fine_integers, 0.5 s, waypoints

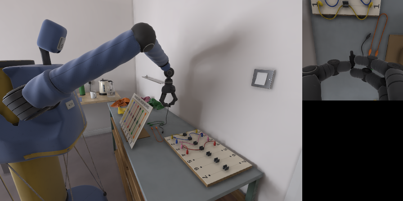R 795 153 192, 0 0 -100, -98 -22 0, 1, tips 0 -15 158, 15 13 160, -15 5 159. Base. Camera 519 -889 566, 13 95 -29, 99 -14 -1
79473,15288,19228,-24491,19616,17,107,0,-1473,15810,1517,1258,16010,-1517,511,15900,0,0,0

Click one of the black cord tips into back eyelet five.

80105,18432,25628,-26597,16701,-5,0,0,-1323,15743,1517,1058,15926,-1517,486,15916,-4,-13,-10
